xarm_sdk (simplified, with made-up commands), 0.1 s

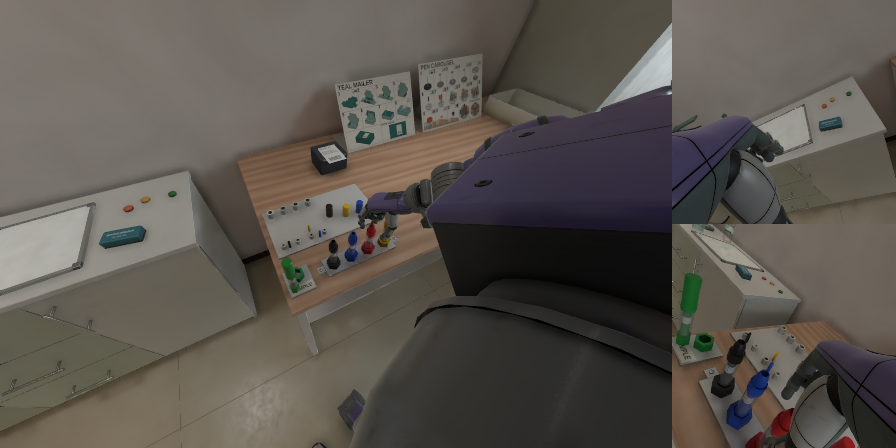R 293 -383 115, 7 12 -99, 97 21 9, 28, tips 15 17 124, 15 77 126, 6 44 74, -10 40 66. L 447 265 445, 0 0 -100, -100 0 0, 96, tips 15 12 123, 21 -106 124, 4 -106 125, -13 -107 122. Base. Head -45 50. Camera 103 -54 578, 45 -45 -77, -71 -71 0
right.set_servo_cartesian([293.4, -382.5, 114.9, 174.7, -6.1, 102.8])
right.set_gripper_position(251)
right.move_thumb(15.0, 17.0, 124.2)
right.move_index(15.1, 77.1, 125.8)
right.move_middle(6.0, 43.5, 74.3)
right.move_ring(-9.9, 40.0, 66.0)
left.set_servo_cartesian([446.7, 264.5, 444.9, -179.9, -0.1, -90.0])
left.set_gripper_position(850)
left.move_thumb(15.1, 12.0, 123.1)
left.move_index(21.1, -105.7, 124.2)
left.move_middle(4.0, -106.2, 125.3)
left.move_ring(-12.5, -106.9, 121.5)
base.move(0.0, 0.0, 0.0)
head.move(-45.0, 50.0)

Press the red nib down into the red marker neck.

right.set_servo_cartesian([293.5, -382.5, 111.9, 174.5, -6.2, 102.8])
right.set_gripper_position(250)
right.move_thumb(15.0, 17.3, 124.8)
right.move_index(15.0, 76.9, 125.7)
right.move_middle(6.0, 42.8, 73.7)
right.move_ring(-9.9, 39.8, 65.5)
left.set_servo_cartesian([446.6, 264.5, 444.9, -179.9, -0.1, -90.0])
